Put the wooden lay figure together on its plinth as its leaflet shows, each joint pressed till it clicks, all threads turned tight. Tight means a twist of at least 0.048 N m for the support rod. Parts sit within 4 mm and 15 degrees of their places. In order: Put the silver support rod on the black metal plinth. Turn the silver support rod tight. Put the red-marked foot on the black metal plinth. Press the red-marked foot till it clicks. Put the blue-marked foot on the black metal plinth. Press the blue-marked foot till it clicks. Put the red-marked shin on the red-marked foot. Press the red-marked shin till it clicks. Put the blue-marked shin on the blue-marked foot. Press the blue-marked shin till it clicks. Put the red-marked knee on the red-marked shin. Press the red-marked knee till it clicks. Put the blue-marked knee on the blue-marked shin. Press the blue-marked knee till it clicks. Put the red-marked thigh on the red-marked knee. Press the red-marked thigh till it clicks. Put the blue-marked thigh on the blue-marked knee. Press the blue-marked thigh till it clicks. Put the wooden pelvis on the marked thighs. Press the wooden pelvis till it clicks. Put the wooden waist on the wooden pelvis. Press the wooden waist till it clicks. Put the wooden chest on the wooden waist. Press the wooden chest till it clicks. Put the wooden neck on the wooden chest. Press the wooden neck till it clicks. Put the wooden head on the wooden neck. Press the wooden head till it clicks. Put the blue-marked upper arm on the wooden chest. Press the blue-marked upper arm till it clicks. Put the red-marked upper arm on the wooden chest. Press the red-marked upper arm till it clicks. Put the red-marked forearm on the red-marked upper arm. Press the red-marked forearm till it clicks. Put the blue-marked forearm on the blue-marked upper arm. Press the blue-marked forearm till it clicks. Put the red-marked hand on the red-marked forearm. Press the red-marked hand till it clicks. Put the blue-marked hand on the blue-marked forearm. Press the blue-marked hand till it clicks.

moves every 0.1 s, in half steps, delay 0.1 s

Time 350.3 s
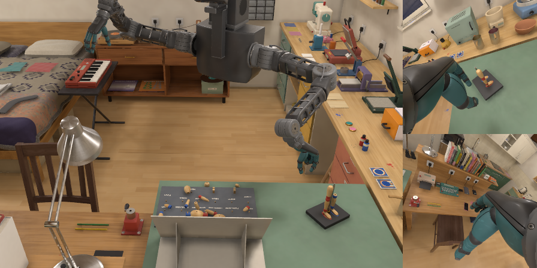C531 R377643686500600500448500415096t515488623i521606624m504606625r487607622e397648778 L602729556497599490405494469018t515477625i515430625m506457574r490460566e629656624

L431534501491494525500
L414540504490490531500
L398542508491486538500
L380544517492482544500
L364544524494478549500
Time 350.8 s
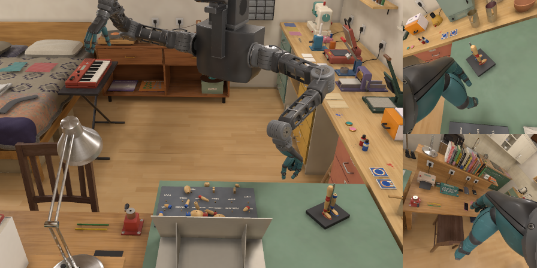C531 R377643686500600500448500415096t515488623i521606624m504606625r487607622e397648778 L580739557474595481413468462018t515477625i515430625m506457574r490460566e626659622

L350542533497472555500
L340536543503464561500
L335526552511456563500
L331516561519450565500
L331504565528442565500
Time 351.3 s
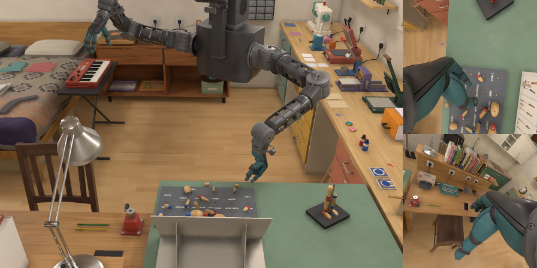C531 R377643686500600500448500415096t515488623i521606624m504606625r487607622e397648778 L540747567440574469453436439018t515477625i515430625m506457574r490460566e621665619

L335492570537436566500
L344482570547432564500
L358474569557430563500
L373468563566428558500
L389464554573426553500
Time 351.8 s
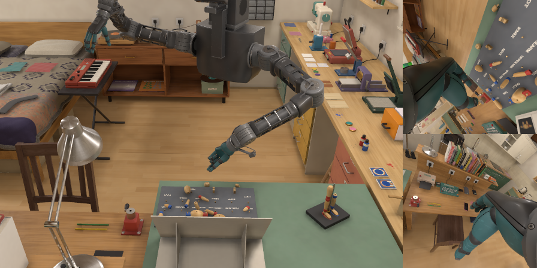C531 R377643686500600500448500415096t515488623i521606624m504606625r487607622e397648778 L500743584430554453529462413018t515477625i515430625m506457574r490460566e615674618

L405464546580426550500
L421468537583428547500
L438474530585430544500
L455482521586432538500
L466492516585436532500e490552515
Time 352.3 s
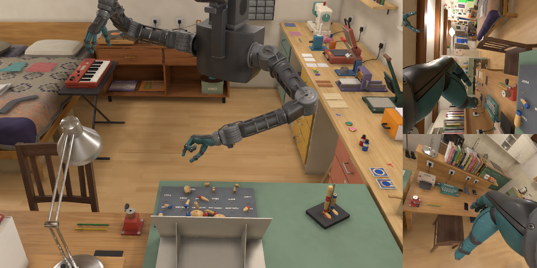C531 R377643686500600500448500415096t515488623i521606624m504606625r487607622e397648778 L480736594440564452579537451018t515477625i515430625m506457574r490460566e611685619

L477500513581438530500e491548516
L489508512576442527500
L497514510572446523500
L502520513566452517500
L506522510559456514500
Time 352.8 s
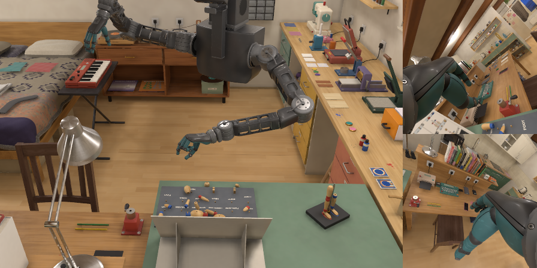C531 R377642686500600500448500415096t515488623i521606624m504606625r487607622e397649778 L476738598444578472572562530018t515477625i515430625m506457574r490460566e609696623

L509522512551460511500
L510522510543466509500
L509520512535472507500
L509516509527478505500
L507512508519486503500
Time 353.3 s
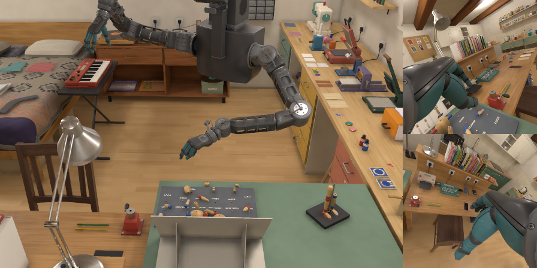C531 R377643686500600500448500415096t515488623i521606624m504606625r487607622e397649778 L479743601444582487552547571018t515477625i515430625m506457574r490460566e609702627

L505506503511492501500
hold
hold
hold
B504502500
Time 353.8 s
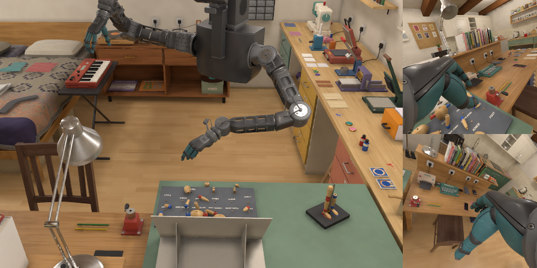C531 R377643686500600500448500415096t515488623i521606624m504606625r487607622e397649778 L479744602444582490548542577018t515477625i515430625m506457574r490460566e609703627

B512506500
B523513500
L499498497 B534520501
B544525501
B551529500
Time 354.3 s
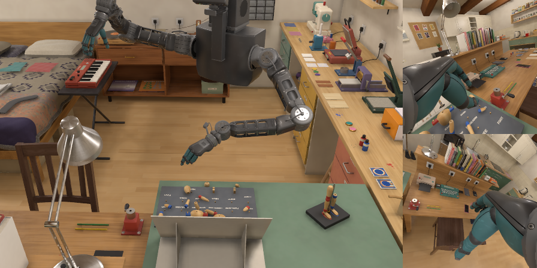C531 R377643671500600500448500415096t515488623i521606624m504606625r487607622e396649763 L479744587444582490547542577018t515477625i515430625m506457574r490460566e608703613

B556532500
B559534500
B560534501
B558532500
B553529501
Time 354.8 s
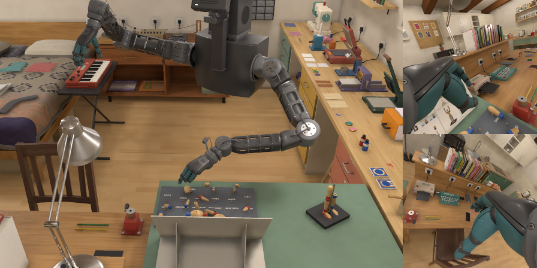C531 R376643637500600500448500415096t515488623i521606624m504606625r487607622e395649730 L478744553444582490547542577018t515477625i515430625m506457574r490460566e607703579

B545526500
B536521500
B526515500
B514508500
L501502503
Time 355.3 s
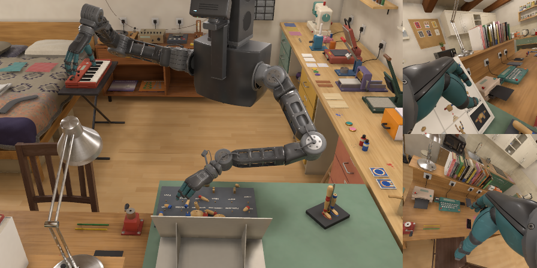C531 R375643617500600500448500415096t515488623i521606624m504606625r487607622e395648710 L477744534444582490548542577018t515477625i515430625m506457574r490460566e607703560

hold
hold
hold
hold
L500488504505502496500t500501500i500499500
L501474512509504491500
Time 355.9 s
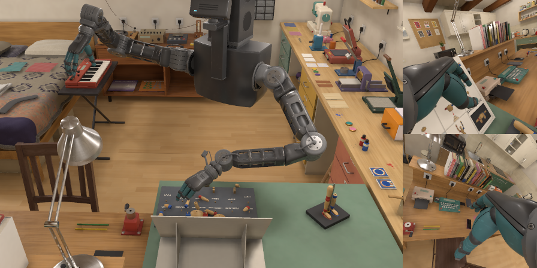C531 R375643618500600500448500415096t515488623i521606624m504606625r487607622e395649710 L477744534444582490548542577018t515477625i515430625m506457574r490460566e606702560

L498452520515508485500
L500440530520512479500
L497432539522518476500
L495438547521522473500
L484458555519526474500
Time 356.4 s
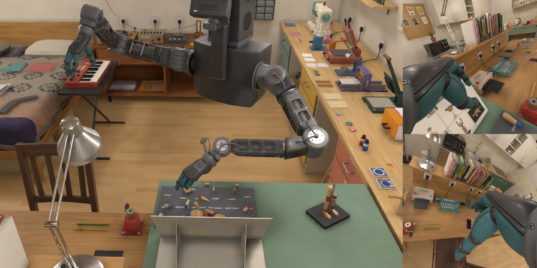C531 R375643618500600500448500415096t515488623i521606624m504606625r487607622e395649710 L477731542458590508561522576020t515477625i515429625m506457574r490460566e604689551

L472484555515530476500e452468472
L461516547512532477500
L459542534510532478500
L457560525506534481500
L461568518503534481500
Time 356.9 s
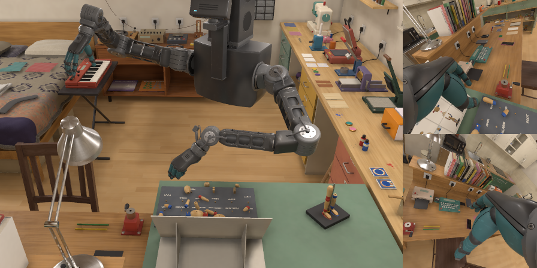C531 R375643618500600500448500415096t515488623i521606624m504606625r487607622e395648710 L471733554482595526581500559020t515477625i515429625m506457574r490460566e589686546

L460570510500536484500
L464574508497536485500
L466578504493538487500
L466580504491538491500
L467584503488538496500e441520513
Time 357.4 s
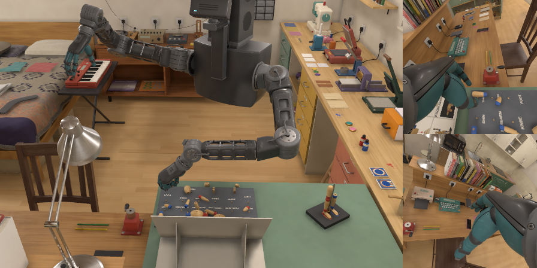C531 R375643618500600500448500415096t515488623i521606624m504606625r487607622e395648710 L462752556503596526595489530020t515477625i515429625m506457574r490460566e572691548

L469588503487536500500e445524518
L470590500485534503500e452528522
L473590499485532508500e459534526
L477582497483526511500
L481572497483518514500
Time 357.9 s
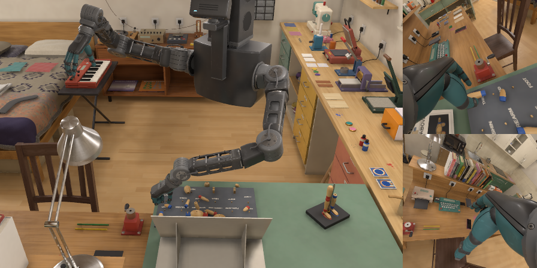C531 R375643618500600500448500415096t515488623i521606624m504606625r487607622e395648710 L455774556507599513600493502020t515477625i515429625m506457574r490460566e560698553

L486554497489512512500
L493534496493506508500
L496514498495502504500
L498504499
hold
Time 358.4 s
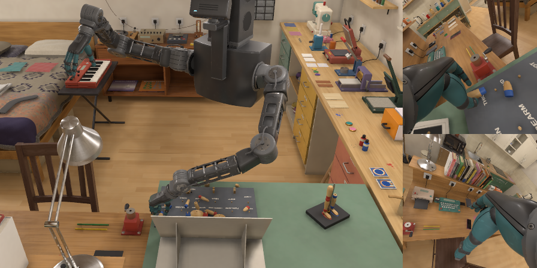C531 R375643618500600500448500415096t515488623i521606624m504606625r487607622e395648710 L452784555500600505600500495020t515477625i515429625m506457574r490460566e559702556

hold
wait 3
L501500503
hold
hold
hold
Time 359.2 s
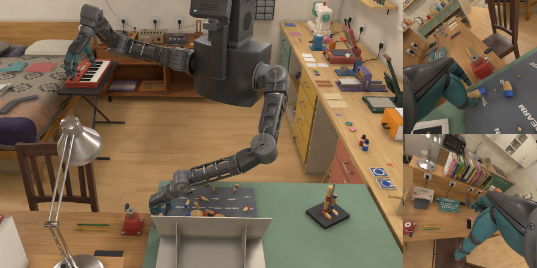C531 R375643618500600500448500415096t515488623i521606624m504606625r487607622e395649710 L452784556500600505600500495020t515477625i515429625m506457574r490460566e559702556

L499500502
L501504503
L500508504
L502512505500502500500
L501512507
L502512505
L502510505
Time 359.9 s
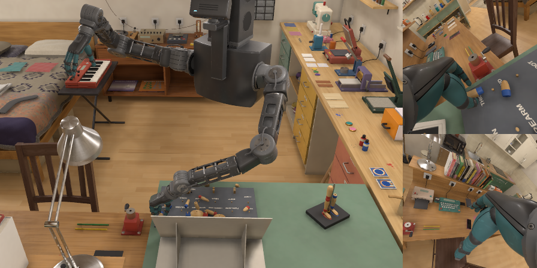C531 R375643618500600500448500415096t515488623i521606624m504606625r487607622e395649710 L452786557500600505600500494020t515477625i515429625m506457574r490460566e558703557

L502510505
L502510505
L500510504
L499510502
L500508500
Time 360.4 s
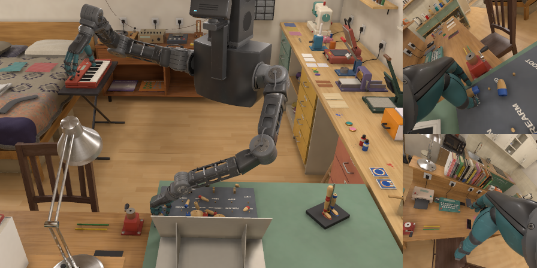C531 R375643618500600500448500415096t515488623i521606624m504606625r487607622e395648710 L452789558500600505600500494020t515477625i515429625m506457574r490460566e558705558

hold
L500500500
hold
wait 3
L502500501
hold
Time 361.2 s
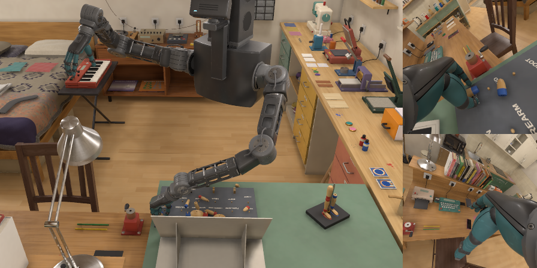C531 R375643618500600500448500415096t515488623i521606624m504606625r487607622e395649710 L452789558500600505600500494020t515478625i515429625m506457574r490460566e558705558

Lt500496500i500502500
Lt500494500i500505500
Lt500494500
Lt500494500i500505500
Lt500495500i500505500
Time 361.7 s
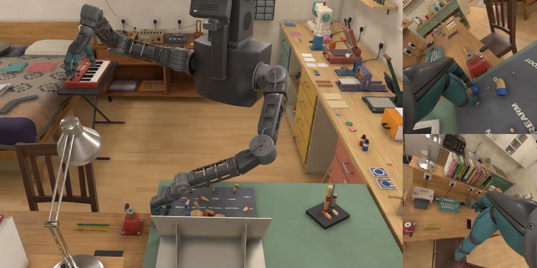C531 R375643618500600500448500415096t515488623i521606624m504606625r487607622e395648710 L452789558500600505600500494012t515472625i515433625m506457574r490460566e558705558

Lt500495500i500505500
Lt500494500i500505500
Lt500494500i501505500
Lt500496499i500503499
Lt500492497i501507498m500500498r500500498
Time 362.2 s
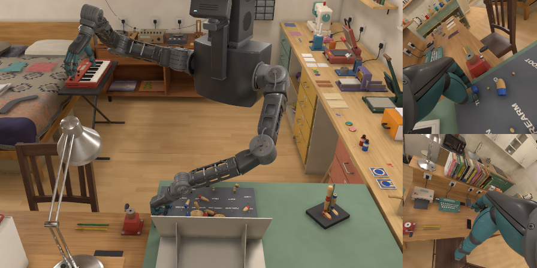C531 R375643618500600500448500415096t515488623i521606624m504606625r487607622e395648710 L452789558500600505600500494006t515468626i516437626m506457574r490460566e558705558

Lm500500497r500500497
L499498502t500490497i501509498
L499492502m500500497r500500497
L500480500t501491498m500500497r500500497
L501466498499500502500m500500497
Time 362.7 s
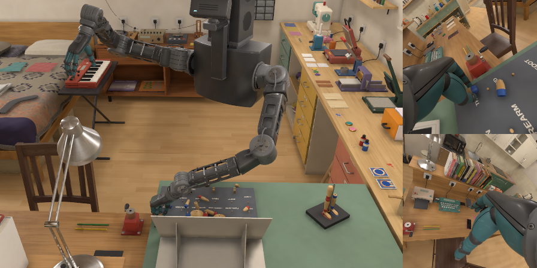C531 R375643618500600500448500415096t515488623i521606624m504606625r487607622e395649710 L452788559500600505600500494005t515467625i515438626m506456570r490460562e559704558

L501460498m500500497r500500497
L500464500
L498476499m500500497r500499498
L500490500
hold
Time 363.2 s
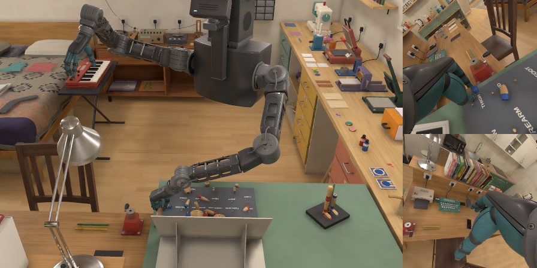C531 R375643618500600500448500415096t515488623i521606624m504606625r487607622e395649710 L452781558499600504600501494005t515467625i515438626m506456566r490459558e561702555

Lm500499498r500499499
hold
hold
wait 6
L497494514495500502500
L497488530486500504500
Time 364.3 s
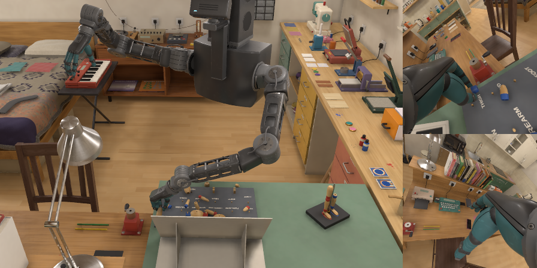C531 R375643618500600500448500415096t515488623i521606624m504606625r487607622e395649710 L452780559499600503600501494006t515467625i515438626m506455564r490458557e561702555

L506476551476502507500
L524466561467502510500
L549456556463500514500
L570452543461500518500
L590450523460500519500
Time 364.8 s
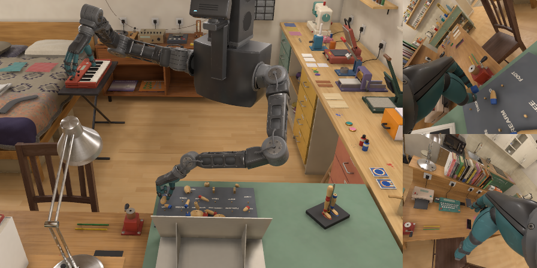C531 R375643618500600500448500415096t515488623i521606624m504606625r487607622e395649710 L460771571489597477599509492006t515467625i515438626m506455564r490458557e575706556

L601452511463502518500
L611456501464502519500
L615458494464502519500e631482523
L617462490466500520500e632470528
L615462485469502520500
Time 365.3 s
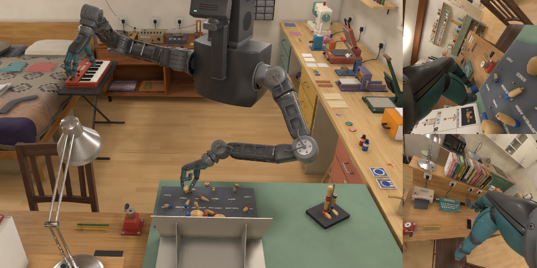C531 R375643618500600500448500415096t515488623i521606624m504606625r487607622e395649710 L487759570473582449596524486006t515467625i515438626m506455564r490458557e607704561

L616464483472502519500
L615466480473502520500
L617468477473504520500
L618470475474504518500
L617470472478504515500
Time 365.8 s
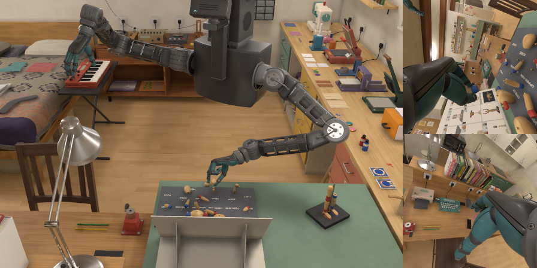C531 R375643618500600500448500415096t515488623i521606624m504606625r487607622e395649710 L515749565459562434591536478006t515467625i515438626m506455564r490458557e636686572

L615470473481506515500
L616470470482506513500
L616472470482506513500
L617474468481508510500
L617474468482508508500
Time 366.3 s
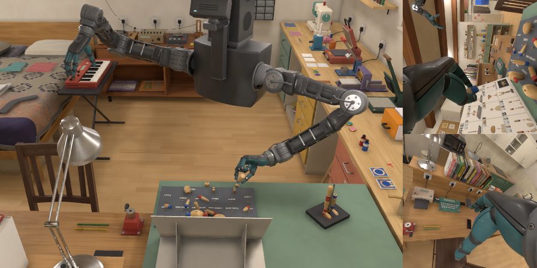C531 R375643618500600500448500415096t515488623i521606624m504606625r487607622e395649710 L543740558449546428584543467006t515467625i515438626m506455564r490458557e647658579

L617474468483508507500e509420525
L616474467482508504500
L617474465481510501500
L617474465480510498500
L615476464479510498500
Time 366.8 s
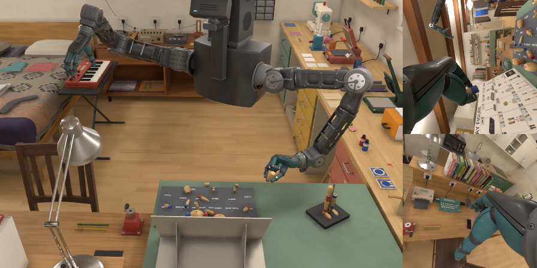C531 R375643618500600500448500415096t515488623i521606624m504606625r487607622e395649710 L572732550441533426580539454006t515467625i515438626m506455564r490458557e647640584

L614478466477510497500
L614480466476512494500
L615480464473512490500e501488510
L612484465470512488500
L606490468468512487500
